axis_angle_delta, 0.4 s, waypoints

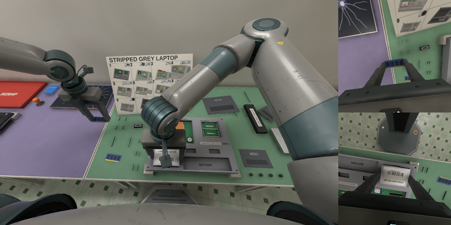R 296 18 74, -1 -4 -100, 0 100 -4, 99. L 448 329 104, -1 0 -100, -1 -100 0, 66. Base. Camera 130 4 558, 62 2 -78, 3 -100 0

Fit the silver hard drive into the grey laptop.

right position: -0.1 0.0 -0.6; rotation: -0.09 -0.67 0.74 0.7; gripper: 8.7
left position: 0.0 0.0 0.0; rotation: 0.99 0.14 -0.02 0.1; gripper: 5.5
base: 0.0 0.0 0.0
